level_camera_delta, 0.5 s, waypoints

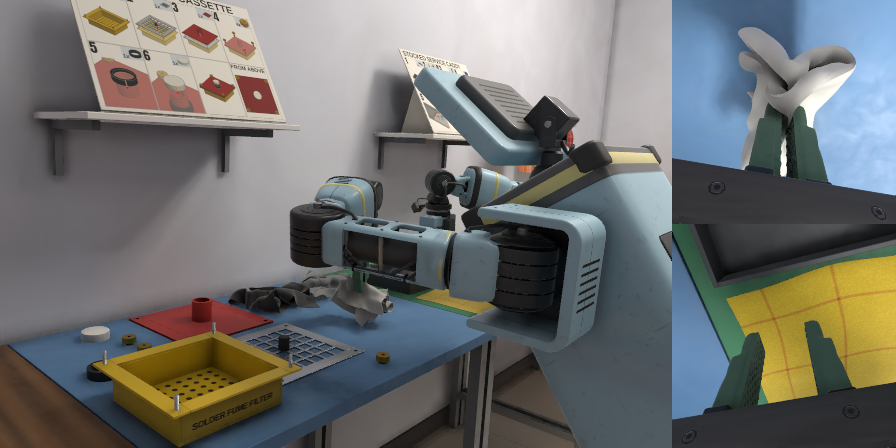R 284 307 1474, 1 100 0, 67 -1 74, 34. L 68 326 1224, 0 100 0, 61 0 79, 6. Base. Camera 410, 1 15 99, 100 -4 0

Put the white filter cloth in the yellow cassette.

L484453467499502500499 B500500500
